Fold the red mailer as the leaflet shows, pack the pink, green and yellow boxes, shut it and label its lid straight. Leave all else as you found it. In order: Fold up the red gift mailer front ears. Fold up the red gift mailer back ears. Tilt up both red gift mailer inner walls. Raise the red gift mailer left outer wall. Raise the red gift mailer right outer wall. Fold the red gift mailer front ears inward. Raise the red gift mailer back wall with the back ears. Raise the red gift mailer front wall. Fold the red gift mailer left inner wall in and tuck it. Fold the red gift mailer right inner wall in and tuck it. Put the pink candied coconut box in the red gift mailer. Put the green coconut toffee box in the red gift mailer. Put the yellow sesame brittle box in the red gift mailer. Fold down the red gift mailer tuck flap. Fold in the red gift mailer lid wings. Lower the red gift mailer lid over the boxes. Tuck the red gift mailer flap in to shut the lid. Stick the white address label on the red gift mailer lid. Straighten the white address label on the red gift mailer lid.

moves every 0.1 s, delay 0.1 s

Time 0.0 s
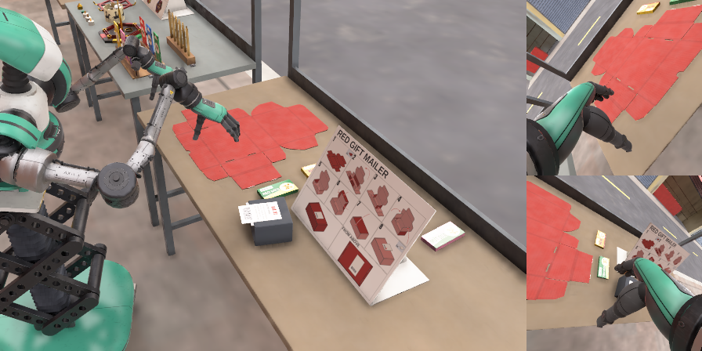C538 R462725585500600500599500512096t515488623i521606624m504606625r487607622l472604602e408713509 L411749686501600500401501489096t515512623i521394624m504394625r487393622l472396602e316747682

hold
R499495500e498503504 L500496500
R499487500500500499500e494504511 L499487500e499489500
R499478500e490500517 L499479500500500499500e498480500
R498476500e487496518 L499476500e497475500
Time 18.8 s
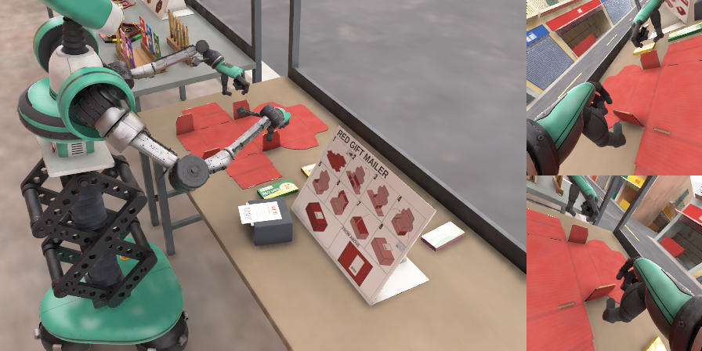C538 R503759638496596529524473593026t517518607i516575607m506544574r490541566l479539560e445731544 L471758703521596481410527535026t517482607i516425607m506456575r490460566l479461559e364738702

R479507443493500497500e482490444 L440507515505501504500
R479508443493499497500 L441508515505501504500
R479509443494499498500 L441509516506500504500
R480510444494499498500 L442510516506500504500
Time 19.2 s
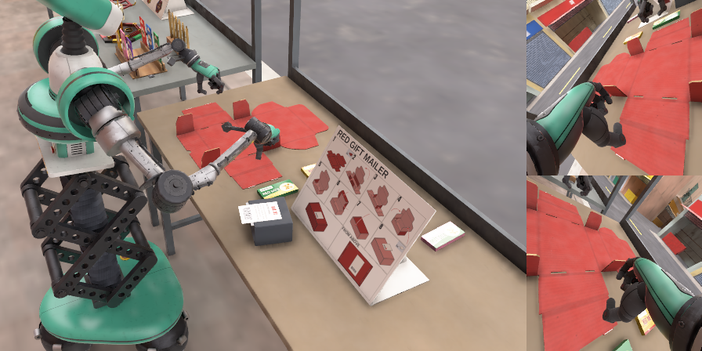C538 R495762615501598520522480595026t517518607i516575607m506544574r490541566l479539560e438728521 L446761710517598489409520537026t517482607i516425607m506456575r490460566l479461559e342740706

R486523453495500498500 L454523515505501503500
R495540467496500499500 L470540514
R501545483 L486545510501500502500
R502535494 L495536505
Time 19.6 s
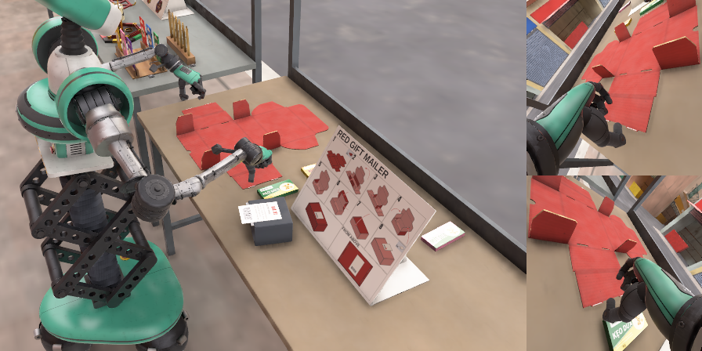C538 R490771598504599515522485596026t517518607i516575607m506544574r490541566l479539560e429721507 L430769716514599495409515538026t517482607i516425607m506456575r490460566l479461559e324738706

R501523499 L499523501
R499514499 L499514499
R499507499 L499507500
L500503500
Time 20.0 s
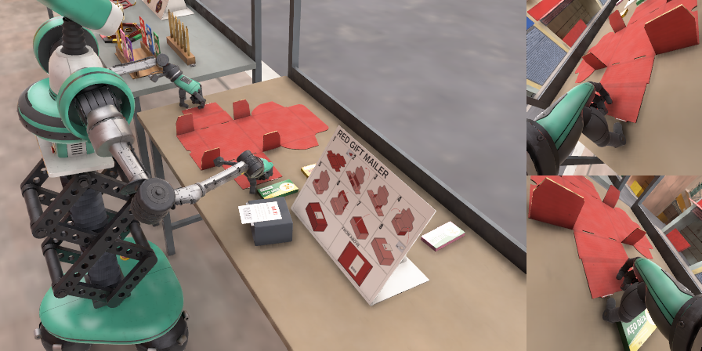C538 R491782597503599514522486596026t516519606i516575607m506544574r490541566l479539560e427725508 L429781717513599495409514538026t517482607i516425607m506456575r490460566l479461559e323740704

hold
Rt500498501
hold
R499503502 L502502498
R499503505t500498501 L504502495t499500500
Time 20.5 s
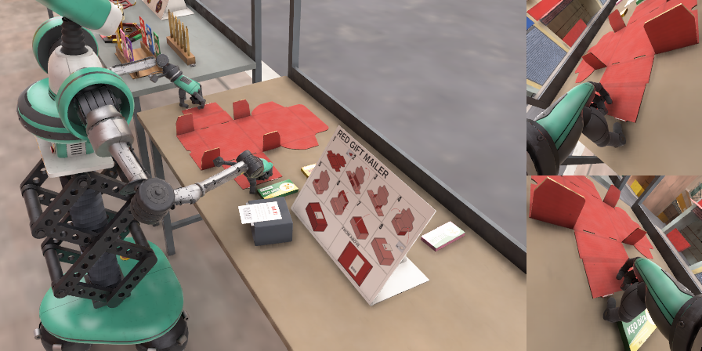C538 R491782597503599514522486596025t516519606i516575607m506544574r490541566l479539560e427725508 L429781717513599495409514538026t516481606i516425607m506456575r490460566l479461559e324741704

R498503508 L506502493
R496503509 L506502492
R496500507501500501500 L504499494498500499500
R497497505503500502500t503500500 L503495495497500498500t503499500
